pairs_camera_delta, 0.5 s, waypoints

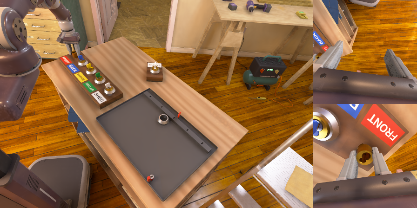R -496 -313 1138, -7 65 76, -100 -6 -4, 34. L -705 -278 773, -7 65 76, -99 4 -13, 94. Base. Camera 1555, 7 -65 -76

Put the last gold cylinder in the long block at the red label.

R: position x=+0 y=+0 z=+0 rotation rx=-0.2 ry=+0.0 rz=+0.0 grip=+11 | L: position x=+0 y=+0 z=+0 | base forward=+0 left=+0 turn_left=+0.0
